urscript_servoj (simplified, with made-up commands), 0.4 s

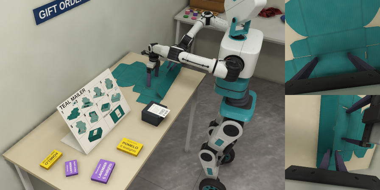R joints 93 30 -101 113 -114 78 -2, 482 -91 67, 38 0 -93, 93 -2 38, 20. L joints 96 2 -121 55 -66 69 -134, 566 38 15, 1 0 -100, -2 -100 0, 128. Torso joints 383. Base. Camera -18 1540 1135, 32 -72 -62, -91 -41 0
right: servoj([1.6241, 0.5309, -1.7703, 1.9674, -1.9833, 1.3537, -0.0357])
right: rq_move(215)
left: servoj([1.6787, 0.0308, -2.1119, 0.9611, -1.1578, 1.2004, -2.3409])
left: rq_move(1)
set_torso([0.383])
set_base([0.000, 0.000, 0.0000])

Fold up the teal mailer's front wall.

right: servoj([1.6352, 0.6302, -1.6650, 1.8223, -1.8451, 1.3945, 0.1604])
right: rq_move(130)
left: servoj([1.6849, 0.0471, -2.1274, 1.0246, -1.1811, 1.1599, -2.3039])
left: rq_move(0)
set_torso([0.382])
set_base([0.000, 0.000, 0.0001])
